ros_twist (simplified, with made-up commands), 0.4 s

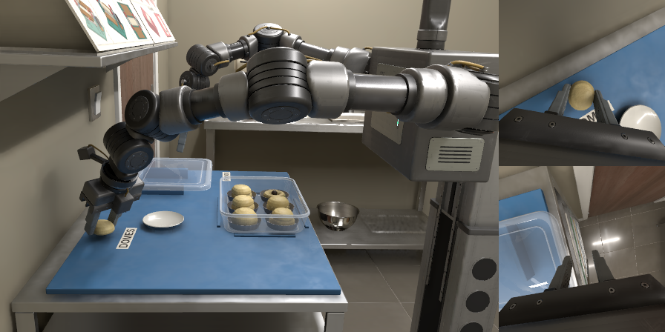R 663 -364 73, 21 0 -98, 0 -100 0, 38. L 777 185 41, 36 -32 -87, -66 -75 0, 43. Base. Camera 531 1061 430, -6 -96 -28, -100 5 4

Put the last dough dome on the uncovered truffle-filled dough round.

right_twist: {linear: {x: 0.000, y: 0.000, z: 0.000}, angular: {x: 0.00, y: 0.00, z: 0.00}}
right_gripper: {position: 0.038}
left_twist: {linear: {x: -0.151, y: -0.093, z: 0.066}, angular: {x: 0.00, y: 0.00, z: -0.06}}
left_gripper: {position: 0.043}
cmd_vel: {linear: {x: 0.000, y: 0.000}, angular: {z: 0.000}}
